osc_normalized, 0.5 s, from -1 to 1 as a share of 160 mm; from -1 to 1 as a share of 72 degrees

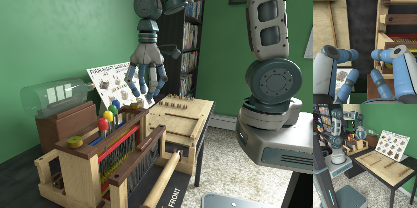R 504 111 222, 2 0 -100, 81 59 2, 44, tips 0 -31 157, 31 0 157, 0 32 157, -31 0 157. Base. Camera 328 679 388, 23 -92 -33, -97 -25 2

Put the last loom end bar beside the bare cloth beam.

[-0.499, -0.545, -0.193, 0.000, 0.000, 0.000, 0.47, 0.000, 0.000, 0.000, 0.000, 0.000, 0.000, 0.000, -0.007, 0.000, 0.007, 0.000, 0.000, 0.000, 0.000, 0.000]
